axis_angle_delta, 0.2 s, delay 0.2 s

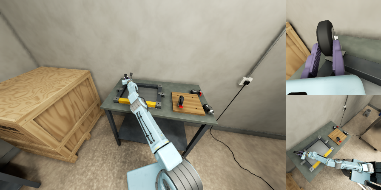R 973 76 98, 99 10 4, 10 -100 -1, 25. Camera 23 162 618, 75 -20 -63, -26 -96 0

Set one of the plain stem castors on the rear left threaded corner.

position: 0.0 0.0 -1.0; rotation: 0.22 -0.98 0.00 0.2; gripper: 0.0
